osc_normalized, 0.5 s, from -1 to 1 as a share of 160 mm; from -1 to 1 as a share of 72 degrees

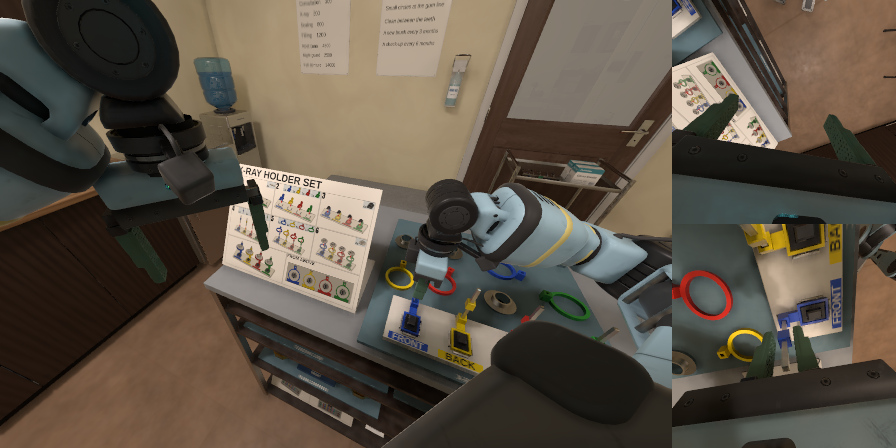R 374 -344 958, 1 1 -100, -64 77 0, 24. L 432 5 1161, 0 0 -100, 0 100 0, 110. Base. Camera 178 -40 1358, 72 -37 -59, -45 -89 0

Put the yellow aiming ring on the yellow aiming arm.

[0.135, -0.086, 0.420, -0.002, 0.007, 0.000, 0.42, 0.000, 0.000, 0.000, 0.000, 0.000, 0.000, -1.00, 0.000, 0.000, 0.000]
